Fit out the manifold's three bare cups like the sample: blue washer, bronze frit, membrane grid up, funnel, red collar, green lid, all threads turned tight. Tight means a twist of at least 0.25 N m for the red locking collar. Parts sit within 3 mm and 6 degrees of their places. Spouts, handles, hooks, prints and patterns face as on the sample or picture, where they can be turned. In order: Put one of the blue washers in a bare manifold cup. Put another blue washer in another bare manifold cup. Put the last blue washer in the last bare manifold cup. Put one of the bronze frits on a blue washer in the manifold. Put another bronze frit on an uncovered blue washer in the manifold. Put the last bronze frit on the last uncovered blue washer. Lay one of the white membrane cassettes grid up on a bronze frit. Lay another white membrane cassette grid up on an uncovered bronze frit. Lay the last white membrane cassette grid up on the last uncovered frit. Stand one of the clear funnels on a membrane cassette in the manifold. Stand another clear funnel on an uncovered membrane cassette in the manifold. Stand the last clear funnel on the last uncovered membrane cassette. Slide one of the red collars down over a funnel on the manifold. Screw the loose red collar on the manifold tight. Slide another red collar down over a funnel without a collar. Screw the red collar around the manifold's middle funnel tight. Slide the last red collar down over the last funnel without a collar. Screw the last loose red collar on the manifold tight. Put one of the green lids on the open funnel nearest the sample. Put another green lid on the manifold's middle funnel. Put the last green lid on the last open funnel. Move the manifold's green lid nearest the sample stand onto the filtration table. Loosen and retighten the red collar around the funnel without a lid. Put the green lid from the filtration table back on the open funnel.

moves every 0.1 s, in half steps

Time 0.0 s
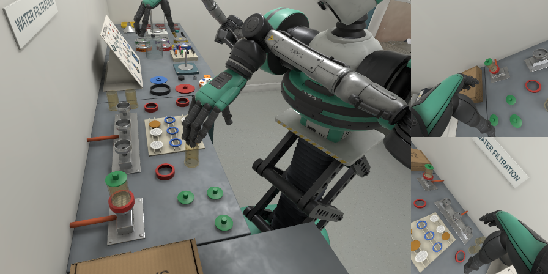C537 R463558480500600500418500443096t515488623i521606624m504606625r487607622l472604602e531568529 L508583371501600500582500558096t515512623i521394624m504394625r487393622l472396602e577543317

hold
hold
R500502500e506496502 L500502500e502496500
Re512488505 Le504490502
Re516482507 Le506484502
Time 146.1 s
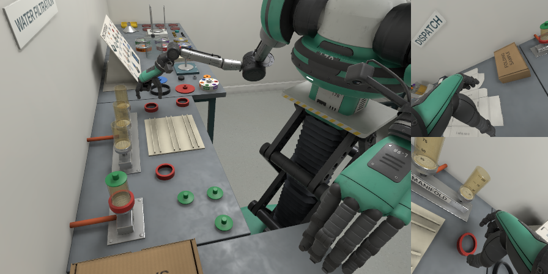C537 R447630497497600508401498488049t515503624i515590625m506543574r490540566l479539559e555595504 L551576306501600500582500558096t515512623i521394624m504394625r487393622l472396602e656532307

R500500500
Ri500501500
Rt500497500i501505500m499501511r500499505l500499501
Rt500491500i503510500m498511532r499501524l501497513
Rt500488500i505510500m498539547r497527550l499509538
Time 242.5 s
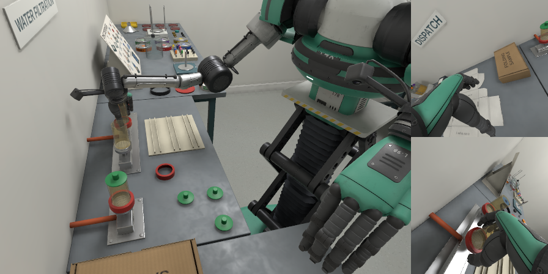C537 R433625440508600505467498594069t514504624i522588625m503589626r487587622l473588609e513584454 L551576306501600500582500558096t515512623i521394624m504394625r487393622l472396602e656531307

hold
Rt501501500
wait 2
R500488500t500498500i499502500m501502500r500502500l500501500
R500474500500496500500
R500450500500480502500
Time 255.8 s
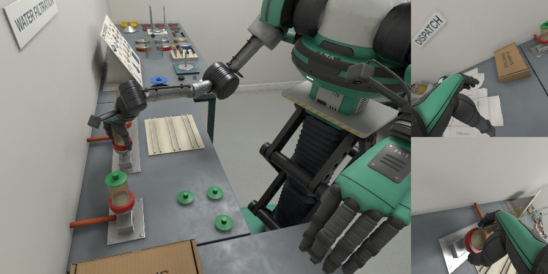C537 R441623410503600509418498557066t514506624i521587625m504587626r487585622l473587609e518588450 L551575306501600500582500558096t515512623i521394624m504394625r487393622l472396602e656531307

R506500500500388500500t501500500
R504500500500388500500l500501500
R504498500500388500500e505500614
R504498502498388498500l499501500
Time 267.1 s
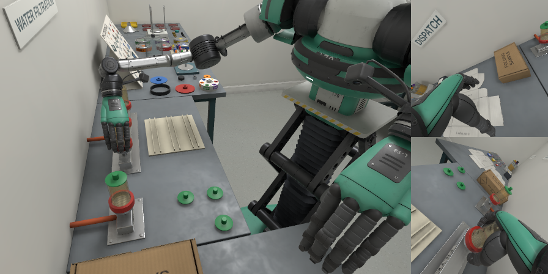C537 R442624411493600495537498407066t515506624i521587625m504587626r487588622l472590609e504574477 L551576306501600500582500558096t515512623i521394624m504394625r487393622l472396602e656532307

hold
Rt500505500i500495500m500495499r500496500l500496500
Rr500491500
R500500500500502500500t500505500i500495500m500495500r500496500l500496500
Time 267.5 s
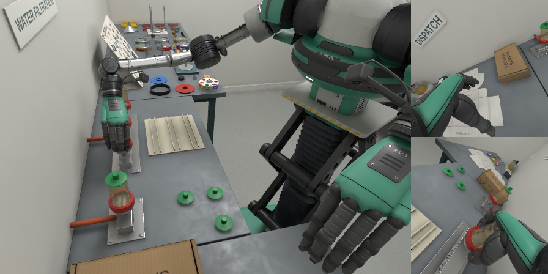C537 R442624411493600495537498407059t515509624i521583625m504584625r487584622l473586609e504574477 L551576306501600500582500558096t515512623i521394624m504394625r487393622l472396602e656532307

Rt500504500i500495500m500495500r500495500l500495500
R500500500500506500500t500504500i499500500m500500501
R500500500500516500500t499500500i499500500m500499500r500496500l500496500
R500500500500552500500t500505500i500497500m500498500r500497500l500497500
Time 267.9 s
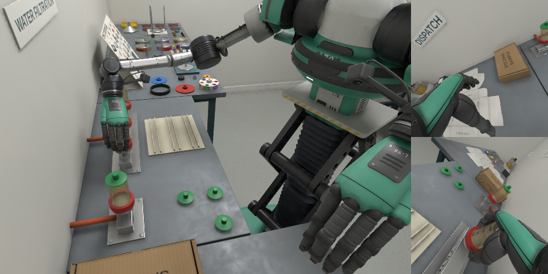C537 R442624411493600495532498405056t515511624i521583625m504583626r487579622l472581609e505575478 L551576306501600500582500558096t515512623i521394624m504394625r487393622l472396602e656532307

R502502498502590500500t501511499i500493500m500496499
R504502498500608500500t502515499i500491500m500495499
R504500496498612502500t502513499i499491499e552540537
R502502494500614502500t502514499i499490499m500494499r500498500l500498500
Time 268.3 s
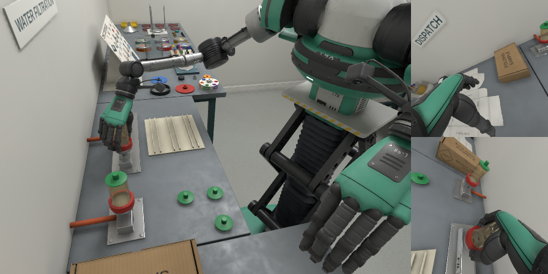C537 R442624411491600502466499406054t514514625i521582626m504582625r487577622l472579609e513580490 L551575306501600500582500558096t515512623i521394624m504394625r487393622l472396602e656532307

R500502494500616502500t503513498e541550475
R498502494500616502500
R496500496500618502500
R496500496500618502500
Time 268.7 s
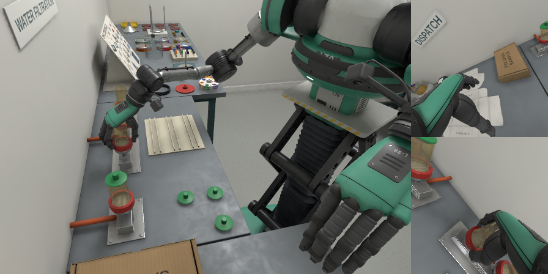C537 R442625410495600507409498460054t515513624i521582625m504581625r487576622l472577609e520590481 L551576306501600500582500558096t515512623i521394624m504394625r487393622l472396602e656531307

R496500498500618502500
R496500498502618500500
R494500498502618500500
R494500500502618500500e474464381
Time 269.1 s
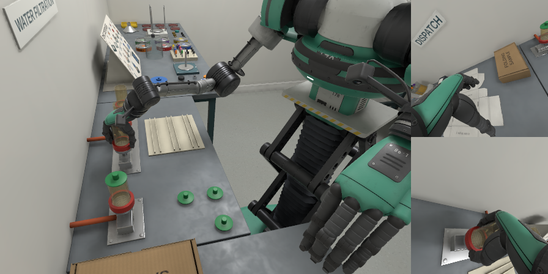C537 R441625410502600508408499539054t515512624i521581625m504581625r487576622l472577609e520592459 L551575306501600500582500558096t515512623i521394624m504394625r487393622l472396602e656531307

R496500500502612500500
R498498500502576500500
hold
R500498500502506500500
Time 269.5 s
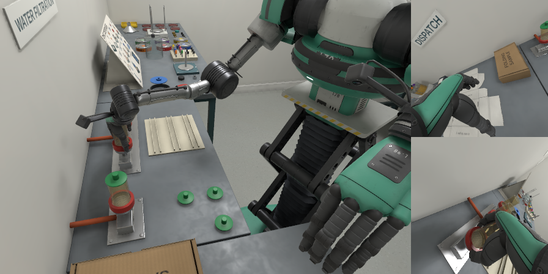C537 R441625410506600507441498581054t514512624i521581625m503581625r487576622l472577609e516585444 L551576306501600500582500558096t515512623i521394624m504394625r487393622l472396602e656531307

hold
Rt502513499i500494499m500497499
Rt500505500i500498500m500499500
R498498500500498500500t500499500i500501500m500501500
R498496500500496500500i500501500m500501500r500502500l500502500e495500510
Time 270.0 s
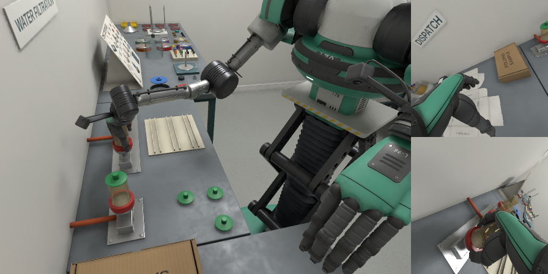C537 R441625410506600507441498580055t514511624i521582625m503582625r487576622l472577609e516584444 L551576306501600500582500558096t515512623i521394624m504394625r487393622l472396602e656532307

R500494500500488500500t500498500i500502500m500502500r500503500l500503500
R502496500500452500500t500498500i500502500m500502500r500504500l500503500
R504498498500412500500t500495500i500505500m500505500r500506500l500506500
R506500500500388500500r500510500l501507500
